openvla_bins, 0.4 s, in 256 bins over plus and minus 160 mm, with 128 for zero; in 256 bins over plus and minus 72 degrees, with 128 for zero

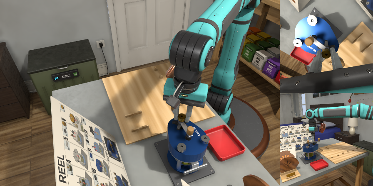R 126 70 644, 4 74 67, -95 -18 26, 23. Camera 1510, -4 -75 -66

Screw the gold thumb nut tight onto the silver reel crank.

128 128 128 128 128 128 85
